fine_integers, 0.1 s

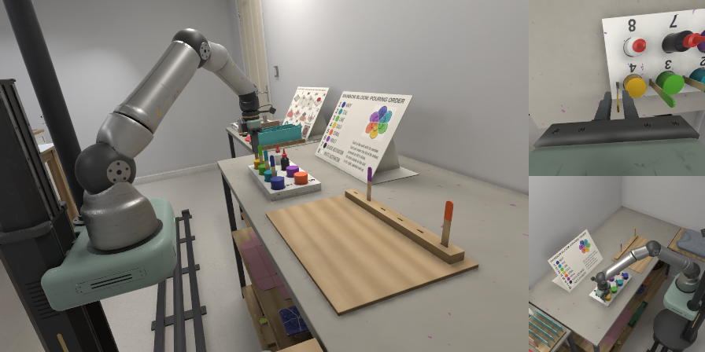R 480 440 94, 0 -3 -100, -3 -100 3, 19. Base. Camera 208 -686 383, 24 91 -33, 95 -29 -11
48013,43956,9350,31111,-485,40,1925,0,0,0

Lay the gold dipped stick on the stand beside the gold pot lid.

48024,43966,9345,31126,-484,45,2611,0,10,-1
